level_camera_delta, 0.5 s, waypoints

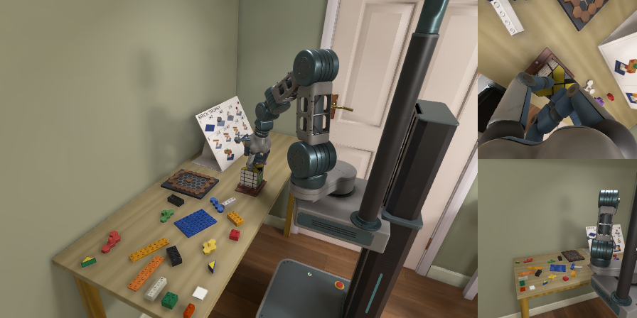R 79 579 1048, -15 97 19, 41 -12 91, 27, tips 0 -22 157, -23 0 97, 0 24 158, 14 0 132. Base. Camera 701, 2 47 88, 100 -4 0

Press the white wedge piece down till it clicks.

R502506503502501498522t500478505i499500501m500501500r502500497 B500500499
